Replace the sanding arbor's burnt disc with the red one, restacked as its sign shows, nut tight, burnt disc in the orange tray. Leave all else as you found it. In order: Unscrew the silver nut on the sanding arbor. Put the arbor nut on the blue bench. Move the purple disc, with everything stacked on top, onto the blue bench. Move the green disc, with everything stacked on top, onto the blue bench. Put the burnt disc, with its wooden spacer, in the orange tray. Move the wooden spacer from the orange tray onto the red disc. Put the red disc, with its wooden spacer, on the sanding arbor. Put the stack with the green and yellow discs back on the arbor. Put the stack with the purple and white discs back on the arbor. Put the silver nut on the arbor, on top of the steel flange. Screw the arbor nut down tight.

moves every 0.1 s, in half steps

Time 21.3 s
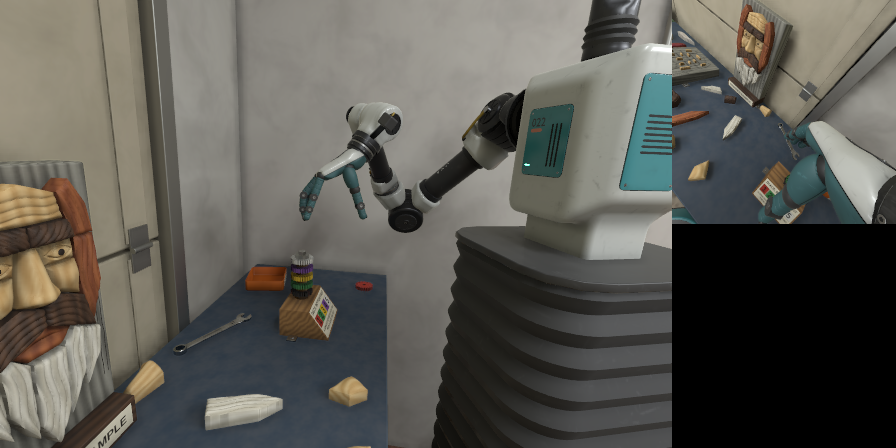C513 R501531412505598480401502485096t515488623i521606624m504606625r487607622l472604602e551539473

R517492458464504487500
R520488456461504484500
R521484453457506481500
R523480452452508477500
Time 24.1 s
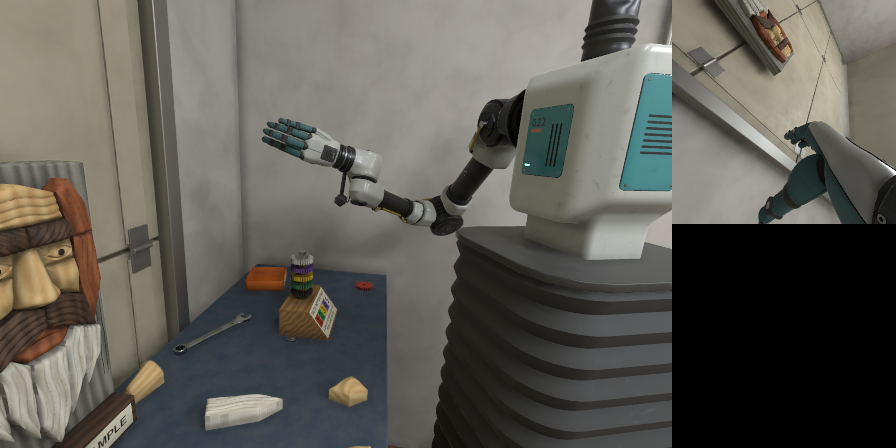C513 R467496447409474533470486406096t515488623i521606624m504606625r487607622l472604602e582544484

R512508554450536481500
R517516556447538480500
R523524554447536480500
R525532550447536480500
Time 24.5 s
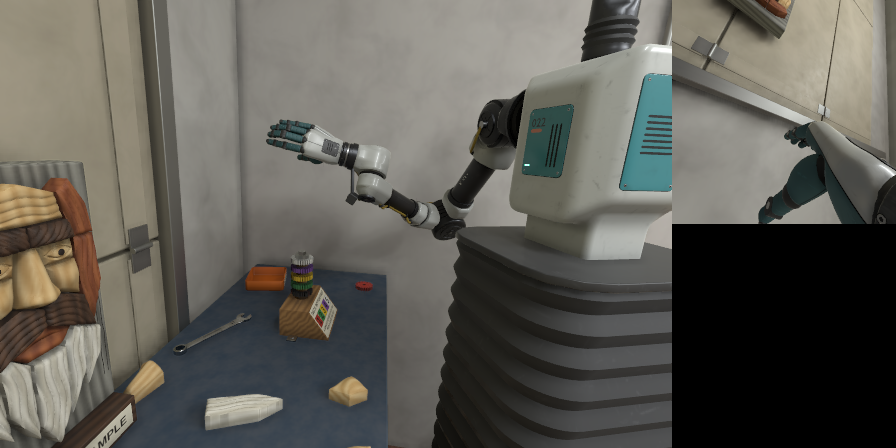C513 R470501460419503559445462426096t515488623i521606624m504606625r487607622l472604602e582546481

R529540548449536479500
R532548546446536478500
R536554540448536477500
R540560534451536478500
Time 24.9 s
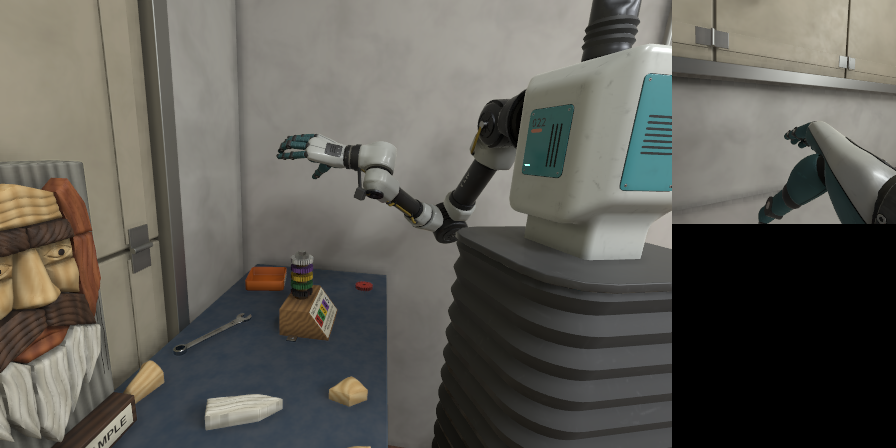C513 R477512471437538568424450458096t515488623i521606624m504606625r487607622l472604602e583548479

R543562527452536477500
R545564522454534476500
R547560517456534475500
R545562509457532473500
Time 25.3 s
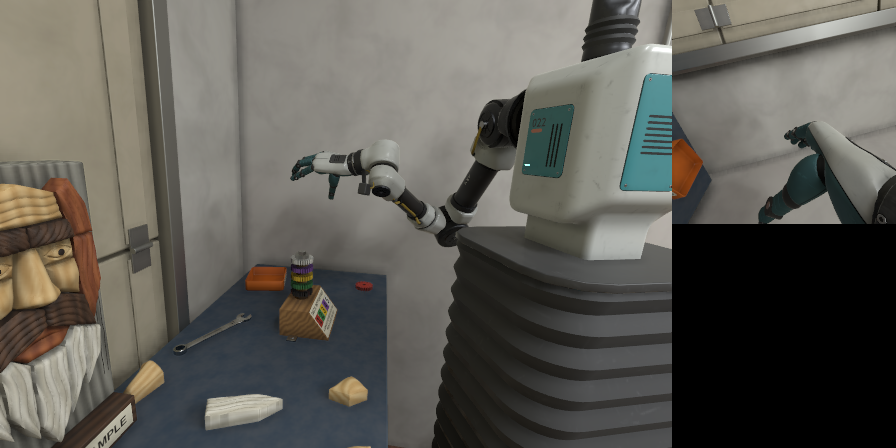C513 R487526476461567563411455492096t515488623i521606624m504606625r487607622l472604602e584550477

R538562496456528471500
R521558480458516470500
R501548466461504473500
R482532460469492475500
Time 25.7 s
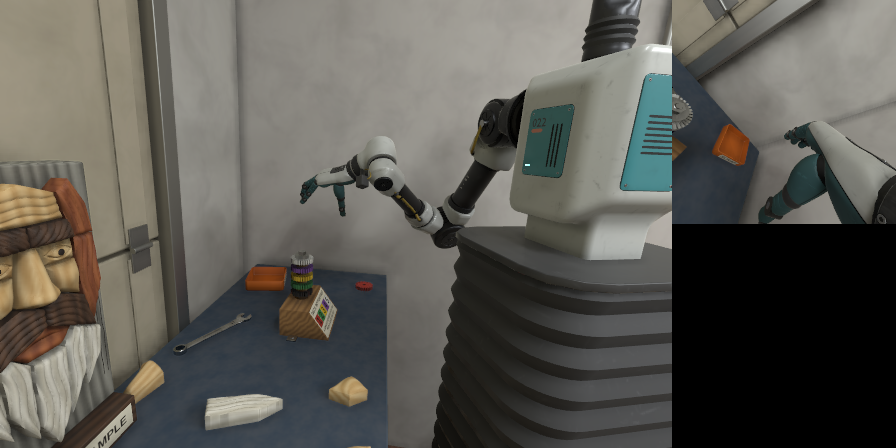C513 R492539473483588544404475514096t515488623i521606624m504606625r487607622l472604602e580550475

R473522455474486480500
R470514455477482485500
R472510454478480487500
R473504455479480490500
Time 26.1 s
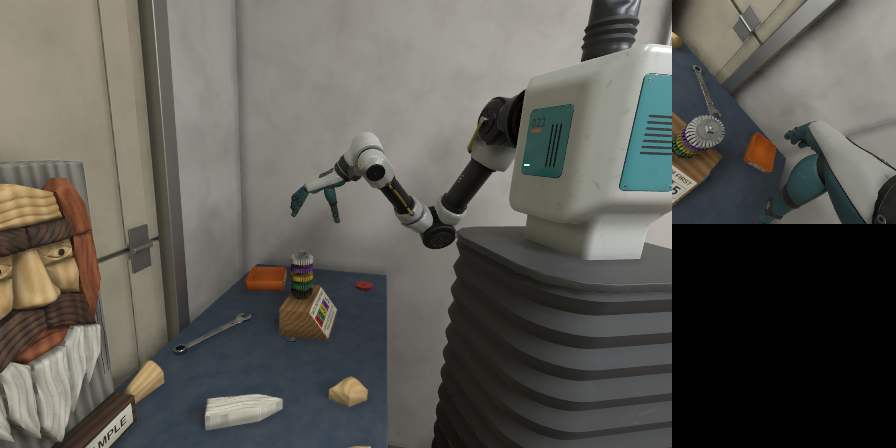C513 R487543464491596527401489506096t515488623i521606624m504606625r487607622l472604602e572550473

R476500458481482489500
R479498459482482491500
R482496460483484493500
R485494463486484494500
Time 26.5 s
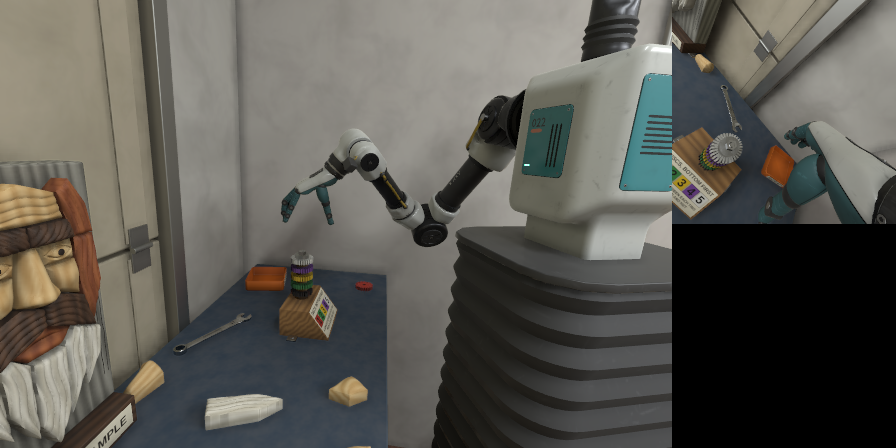C513 R483544456495599514400495495096t515488623i521606624m504606625r487607622l472604602e567548472

R490494467486486494500
R492494471488488495500
R493494472488488495500
R494492474491490496500
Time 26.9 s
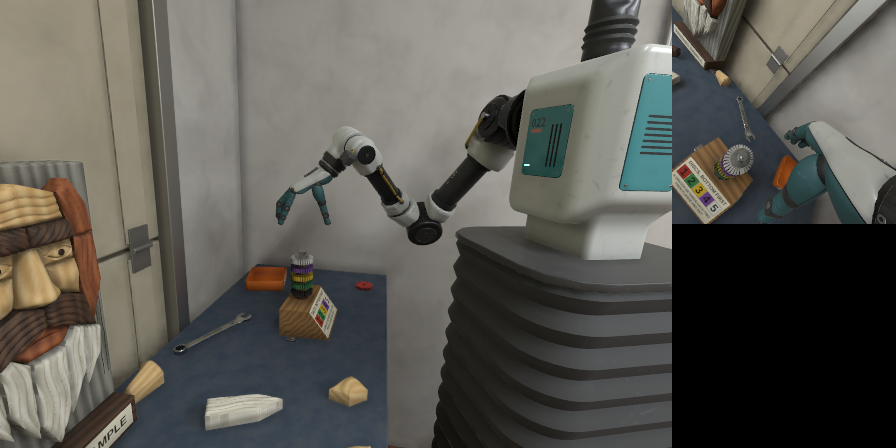C513 R481543450498600505401499486096t515488623i521606624m504606625r487607622l472604602e563547472

R495492480492492497500
R495492482495494498500
R497494486495494498500
R499496489
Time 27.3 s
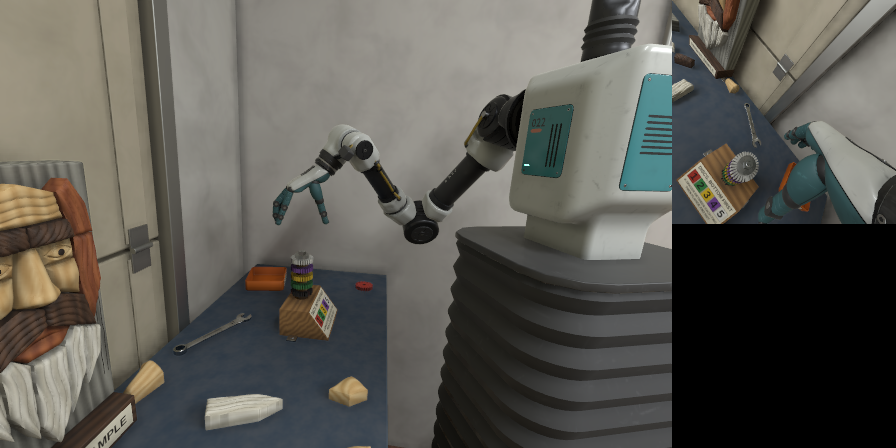C513 R480542447500600501402500481096t515488623i521606624m504606625r487607622l472604602e561546471

R499496494
hold
hold
hold
hold
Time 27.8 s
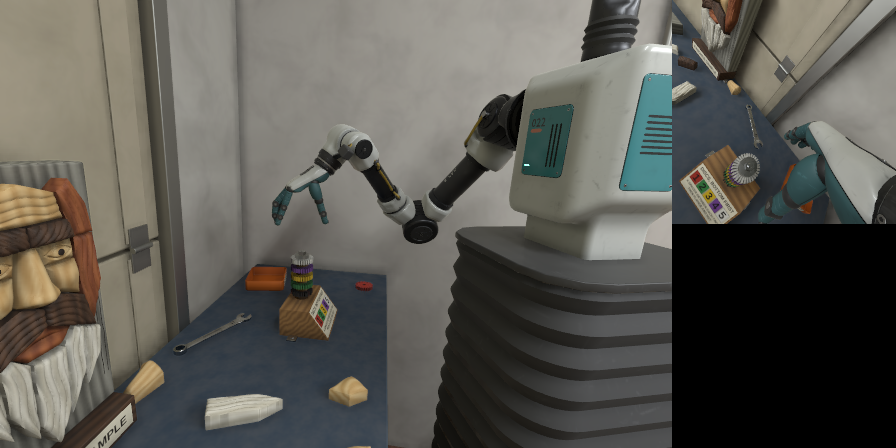C513 R480542446500600500402500480096t515488623i521606624m504606625r487607622l472604602e560546471

hold
R502496495
R502494495
R502494495
hold
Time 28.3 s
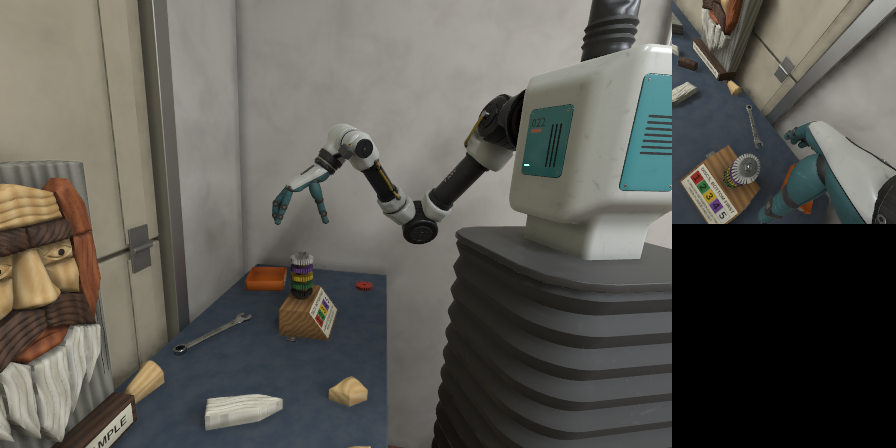C513 R480542446500600500402500481096t515488623i521606624m504606625r487607622l472604602e560546471

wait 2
Ri499500500m500491500r500498500
Ri497500500m500470494r500475500l501490505
Ri495500500m501448474r501445484l504460505
Ri495500500m502450454r502441459l507438483
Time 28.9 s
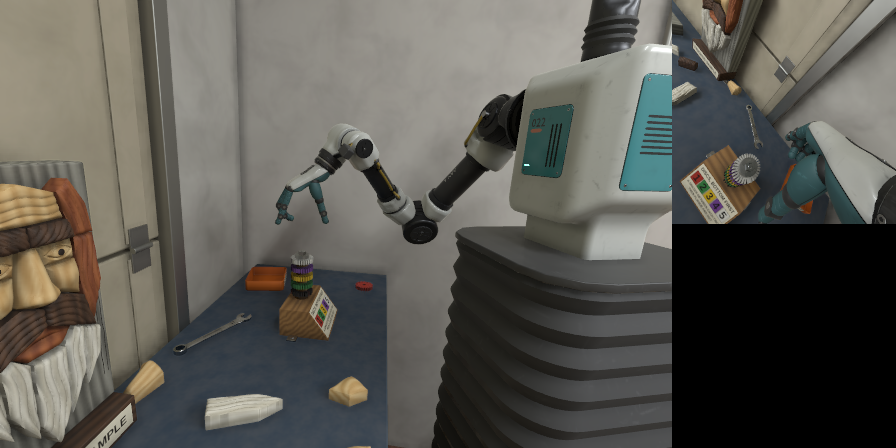C513 R480542446500600500402500481080t515488623i517605624m505561609r488563614l475576610e560546471

Rm502471458r502463446l506449456
Rr501488463l503477457
Rl500498474
Rm500500498r500501497l500500494
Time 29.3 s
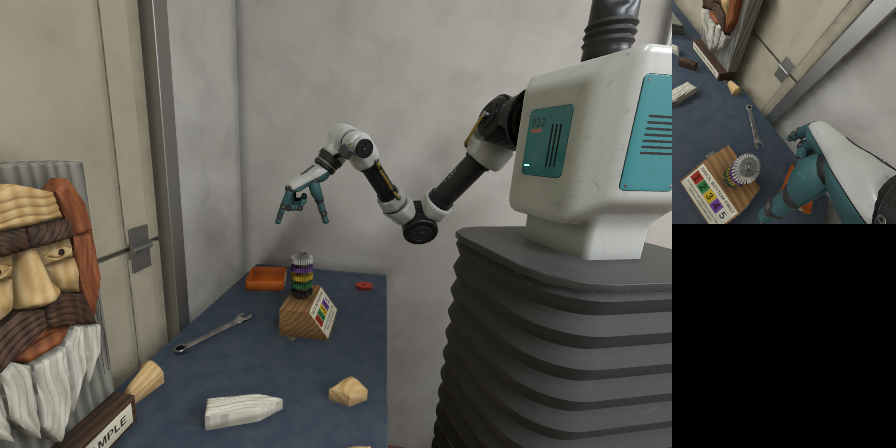C513 R480542446500600500402500481072t515488623i515605624m506544575r490540567l478539562e560546471

Rm500500499r501500498l501500498
Rl501500498
R500498496500502500500t500507502i500488502r500500499
R501506493500514500500t500512501i500483498
R501514488500526500500i500485496
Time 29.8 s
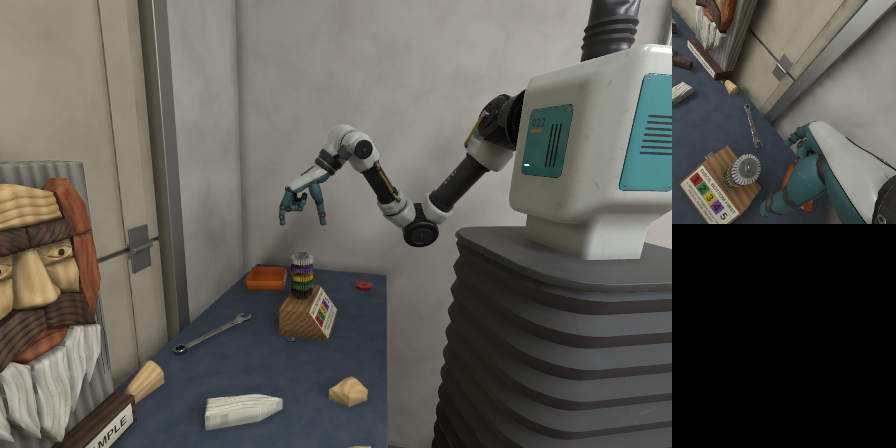C513 R480543445500600500401500486055t515497625i515590624m506544575r490540566l479538560e560548468

R503520485500534500500t500510499i500487486
R503520485502536499500t500509494i501488485
R502522486502536499500t500512487i501489489
R503522487502536499500t501511484i502490496
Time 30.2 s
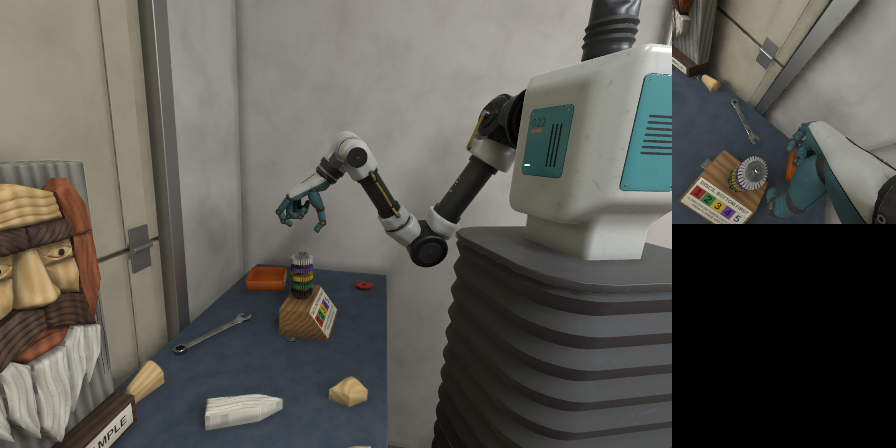C513 R480548443500600499401500510033t516511616i516575608m506544575r490540566l479538560e559555449

R504524489502538499500t501511488i501494499
R504522489503538501500t501511494i501495500
R503522487501536502500t501510498i500496500
R503522487500536500500t499501499i500496499m500500499l500501499
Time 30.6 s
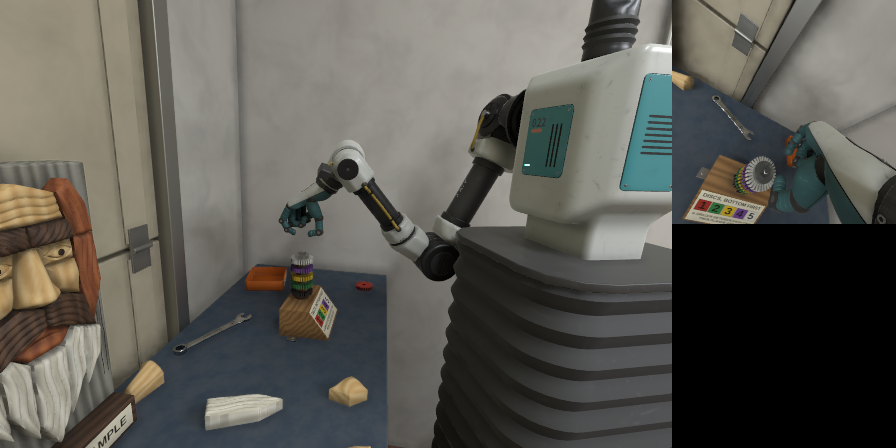C513 R481552441500600500406500535017t517524607i517568608m506544575r490540566l479539560e561558432

R503522487502536499500t500506497i502489495m500500497r500500498l500501498
R503522487502536499500t500500499i500499500m500499500r500500501l500501500
R504522489502536499500t501503500i500503501m500500501r500500501l500500501
R503520492500534500500
